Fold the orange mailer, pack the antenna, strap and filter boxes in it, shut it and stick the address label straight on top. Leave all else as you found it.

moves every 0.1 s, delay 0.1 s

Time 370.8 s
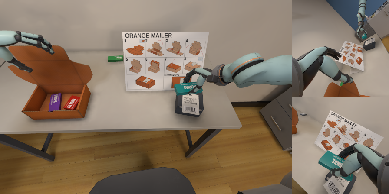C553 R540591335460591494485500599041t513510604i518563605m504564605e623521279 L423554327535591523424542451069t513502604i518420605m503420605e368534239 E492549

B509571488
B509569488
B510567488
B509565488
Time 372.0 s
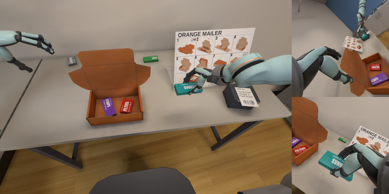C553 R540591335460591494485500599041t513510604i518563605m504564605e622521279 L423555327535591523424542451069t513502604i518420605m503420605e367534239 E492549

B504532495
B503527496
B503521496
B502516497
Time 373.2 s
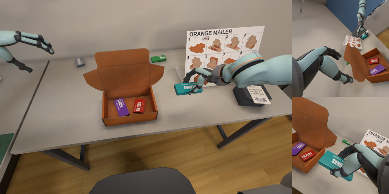C553 R540591335460591494485500599041t513510604i518563605m504564605e619521278 L423554327535591523424542451069t513502604i518420605m503420605e364534239 E492549

hold
hold
hold
R481506501
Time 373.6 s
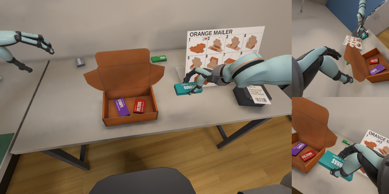C553 R540591335460591494485500599041t513510604i518563605m504564605e619521278 L423554327535591523424542451069t513502604i518420605m503420605e364534239 E492549

R461513503499500500500
R453515504
R452515504499500500500t500512499i500492499m499496500
R453515503m499495499
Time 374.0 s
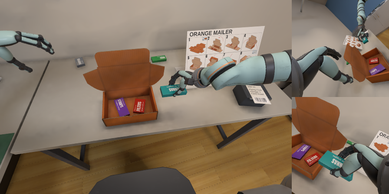C553 R522598336460591492485502599041t513510604i518563605m503564605e608528296 L423555327535591523424542451069t513502604i518420605m503420605e365534239 E492549

R454514502500500500500t500513498i500491498m500495499e461517536
R455514502499500500500e459515532
R455515503e458516528
R455516504e456517524
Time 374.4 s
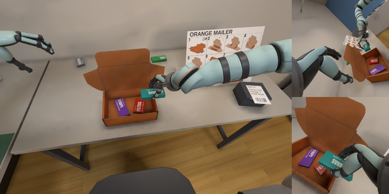C553 R504604338460591491485503599040t512510604i518562605m503563605e595533308 L423554326535591523424542451069t513502604i518420605m503420605e365534239 E492549

R455516504499500500500
R460517503
R467520502
R479525501
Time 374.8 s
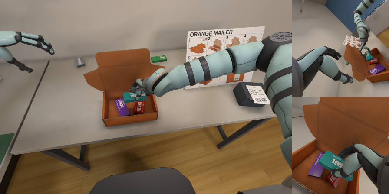C553 R485612340461591490485505599040t512510604i518562605m503563605e576541316 L423555326535591523424542451069t513502604i518420605m503420605e365534239 E492549

R490530500
R498531500e492525499
R501530499e494522498
R502524499
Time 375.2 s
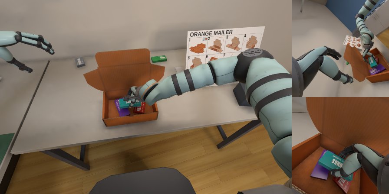C553 R480626340461591490485505599040t512510604i518562605m503563605e569552317 L423555326535591523424542451069t513502604i518420605m503420605e365534239 E492549

R502516499t501512499i500493499m500496499
R501507499t501510499i500495499m500497499
hold
hold
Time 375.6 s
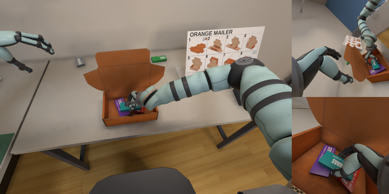C553 R480632340460591490485504599041t513510604i518563605m503563605e568558316 L423555326535591523424542451069t513502604i518420605m503420605e365534239 E492549

hold
hold
R502499500
hold
R502498499
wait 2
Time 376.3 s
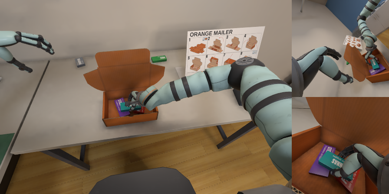C553 R481632340460591490485504599041t513510604i518563605m503563605e568558316 L423555326535591523424542451069t513502604i518420605m503420605e365534239 E492549

hold
Rt501505500i500497500m500498500
Rt499500500i500499500m500499500
Rt500499500i500501500m500501500
Rt500499500i500502500m500502500
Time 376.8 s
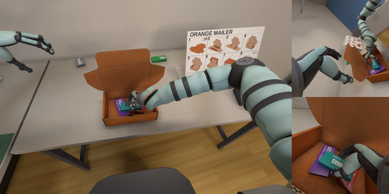C553 R481632340460591490485504599042t512509604i518563605m503564606e568558316 L423555326535591523424542451069t513502604i518420605m503420605e365534239 E492549

Rt500498500i500503500m500503500
Rt500497500i500503500m500503500
Rt500493500i500510500m500510500
Rt500491500i500512500m500512500
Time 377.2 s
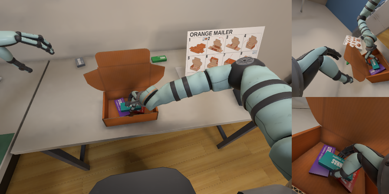C553 R481632340460591490485504599047t512507604i518566605m503567606e568558316 L423555326535591523424542451069t513502604i518420605m503420605e365534239 E492549

Rt500495500
Ri499505500
hold
hold
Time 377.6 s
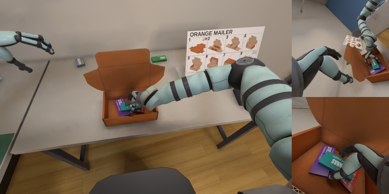C553 R481632340460591490485504599066t512500604i518578606m503578606e568558316 L423555326535591523424542451069t513502604i518420605m503420605e365534239 E492549

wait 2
R501489499
R501472499
R503460499500499500500e505469504
R506457499501499500500e506464503
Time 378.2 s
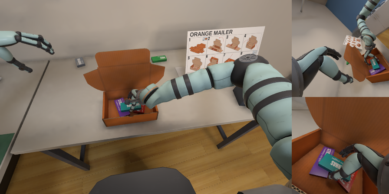C553 R481627340460591490485504599066t512500604i517578606m503578606e569554317 L423555326535591523424542451069t513502604i518420605m503420605e365534239 E492549

R512458499502499499500e513468499
R521461499504498497500e521471495
R529463499506496496500e526469492
R535465499507496496500e531470488
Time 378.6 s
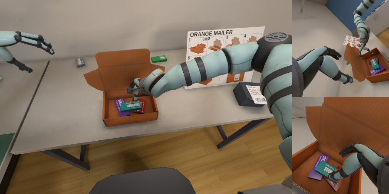C553 R486609340463592493483501599066t512500604i517578606m503578606e576540317 L423555326535591523424542451069t513502604i518420605m503420605e365534239 E492549

R538465499508496496500e535471483
R539465499508495495500
R539466499508495495500
R539467499508496495500
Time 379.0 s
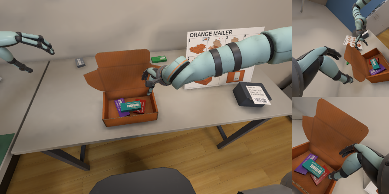C553 R502595341469595502476490597066t512500604i517578606m503578606e590527309 L423555327535591523424542451069t513502604i518420605m503420605e365534239 E492549

R539466499508496495500
R539466499508495496500
R539466499508495496500
R539465499508496495500
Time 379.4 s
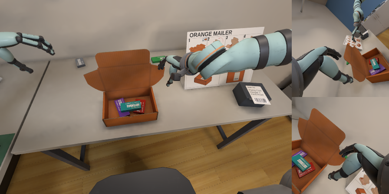C553 R519580341475596512469480593066t512500604i517578606m503578606e606519296 L423555327535591523424542451069t513502604i518420605m503420605e365535239 E492549

R539465499508496495500
R538466499508496495500
R538466499509496495500
R539466499509495496500
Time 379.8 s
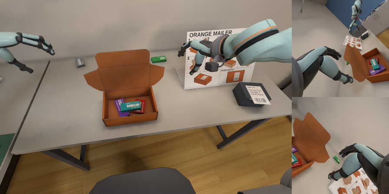C553 R536565341480595522461472588066t512500604i517578606m503578606e618515277 L423555327535591523424542451069t513502604i518420605m503420605e364535239 E492549

R530474499506496497500
R514487499503499498500
hold
hold
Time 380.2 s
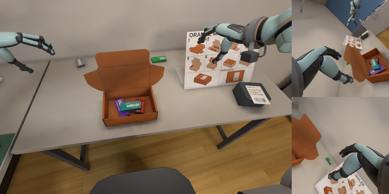C553 R547555341483594531456465583066t512500604i517578606m503578606e623516264 L423555327535591523424542451069t513502604i518420605m503420605e364535240 E492549

hold
hold
hold
hold
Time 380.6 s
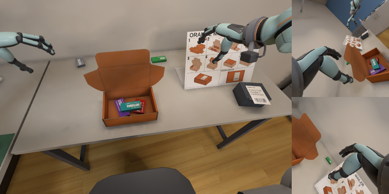C553 R547555341484594530456466583066t512500604i517578606m503578606e624516263 L423555327535591523424542451069t513502604i518420605m503420605e365535239 E492549

R500499498
hold
hold
hold
R479501504500503500500t500504500i500498500m500498500 L508517498500503500500t500497500i500503500m500503500
